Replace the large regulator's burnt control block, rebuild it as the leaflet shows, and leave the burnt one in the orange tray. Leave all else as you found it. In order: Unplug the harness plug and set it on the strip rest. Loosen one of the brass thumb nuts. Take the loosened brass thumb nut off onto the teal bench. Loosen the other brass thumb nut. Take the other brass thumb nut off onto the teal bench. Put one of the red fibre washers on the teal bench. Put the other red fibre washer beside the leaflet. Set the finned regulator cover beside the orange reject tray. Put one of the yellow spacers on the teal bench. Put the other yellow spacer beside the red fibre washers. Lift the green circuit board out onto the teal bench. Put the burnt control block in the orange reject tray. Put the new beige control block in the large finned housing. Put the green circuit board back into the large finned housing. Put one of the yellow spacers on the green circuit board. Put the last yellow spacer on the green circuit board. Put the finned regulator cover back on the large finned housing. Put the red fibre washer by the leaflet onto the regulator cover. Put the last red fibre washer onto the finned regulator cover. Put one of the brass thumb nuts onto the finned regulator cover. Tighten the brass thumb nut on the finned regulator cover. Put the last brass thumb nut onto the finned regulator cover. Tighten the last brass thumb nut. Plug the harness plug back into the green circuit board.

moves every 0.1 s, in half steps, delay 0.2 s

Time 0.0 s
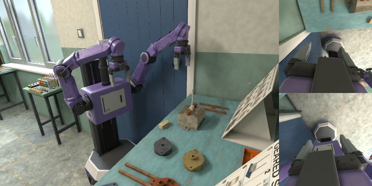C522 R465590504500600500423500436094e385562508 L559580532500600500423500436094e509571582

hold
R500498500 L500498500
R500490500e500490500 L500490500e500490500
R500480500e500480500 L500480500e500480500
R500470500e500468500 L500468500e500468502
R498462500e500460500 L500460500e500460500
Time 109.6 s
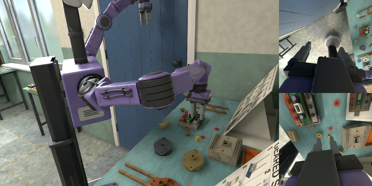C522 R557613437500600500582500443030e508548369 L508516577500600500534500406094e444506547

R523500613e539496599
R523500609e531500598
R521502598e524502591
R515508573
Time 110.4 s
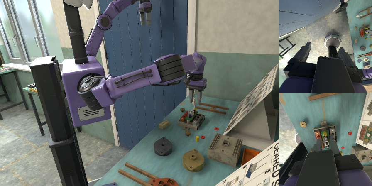C522 R564614474499600499582500443030e521546403 L508516578500600500535500406094e444506547

R500500500
hold
R500508500
R500520498
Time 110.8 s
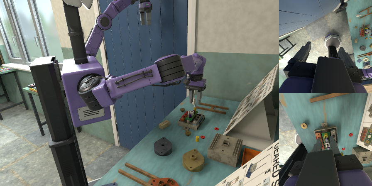C522 R564615475500600500582500443030e521546404 L508516577500600500534500406094e444506547

R500534498
R500540500
R500540500
R500538500
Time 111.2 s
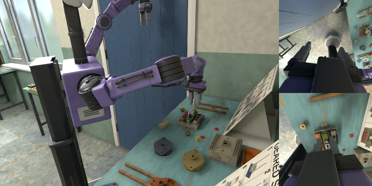C522 R564618475500600500582500443030e522547404 L508516578500600500534500406094e444506547

R500528500
hold
hold
hold
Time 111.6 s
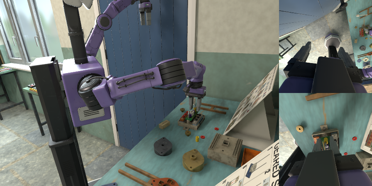C522 R564625475500600500582500443030e522550405 L508516578500600500534500406094e444506547

R500500500500500500470
Re501508496
hold
hold
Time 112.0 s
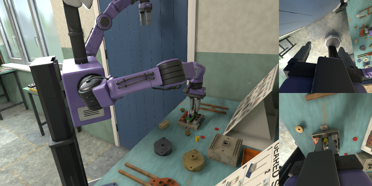C522 R564625475500600500582500443013e523550405 L508516578500600500534500406094e444506547

hold
hold
R500478500500516500500
R500458500500532500500
R500442500500544500500
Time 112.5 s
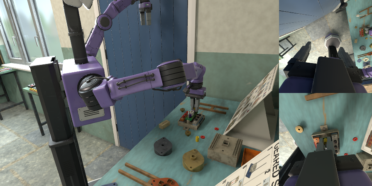C522 R564626475500600500582500443013e523551404 L508516578500600500534500406094e444506547

R498440498500546500500
R501440496500548500500
R504444490500552500500e488468496
R512460465498560500500e489476482
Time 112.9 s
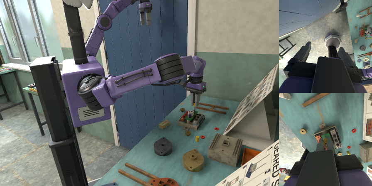C522 R564616475500600500565500424013e521545405 L508516578500600500534500406094e444506547

R520478436500568500500
R531494408500580502500
R535498390500590502500e481488440
R539500383500596500500e479492438
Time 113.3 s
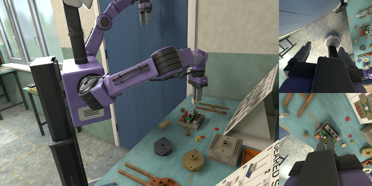C522 R566608469501600500531500405013e518539401 L508516578500600500534500406094e444506547

R538504385500594500500e479494442
R532520398500584500500e484500457
R525542419498568500500e492510470
R516576452498540500500e506526485
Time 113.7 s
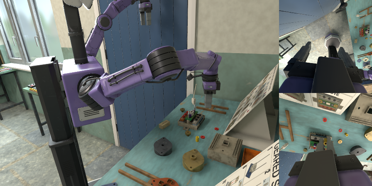C522 R573608447500600501471501404013e515537389 L508516577500600500534500406094e444506547

R509602479e516536501
R503608494e519540507
R500596500e517538509
R500570502
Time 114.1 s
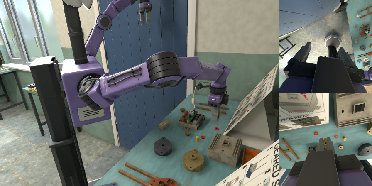C522 R577621436499600500442500418013e515541386 L508516577500600500534500406094e444506547

R500546502
R500524500
R500510500500500500517
hold
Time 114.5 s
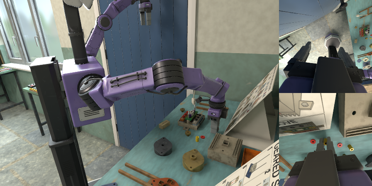C522 R577636436500600500443500418013e518547388 L508516577500600500534500406094e444506547

R498502500500500500500
hold
hold
hold
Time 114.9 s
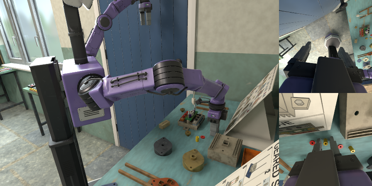C522 R577637436500600500443500418030e518548388 L508516578500600500534500406094e444506547

R500474502
R500446502
R500412500e484466487
R498400502500498500500e482464487
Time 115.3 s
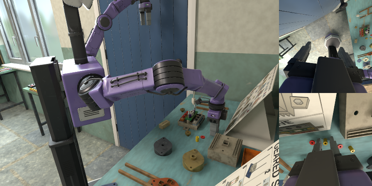C522 R577636436500600500443500418030e518547388 L508516578500600500534500406094e444506547

R490408513500482500500e485470492
R481432529500458500500e490478498
R468462550500426502500e499494506
R459484566498400502500e506504511
